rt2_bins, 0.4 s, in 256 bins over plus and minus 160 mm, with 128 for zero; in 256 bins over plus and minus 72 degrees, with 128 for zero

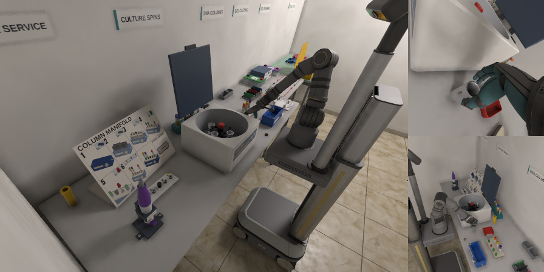R 376 -41 852, 0 1 -100, 79 61 0, 49, tips 13 8 104, 18 70 106, 4 70 106. Base. Camera 23 1004 1517, 44 -67 -60, -81 -58 5

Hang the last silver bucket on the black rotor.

0 128 128 127 128 128 128 117 128 131 128 128 125 128 128 125 128 128 128 128
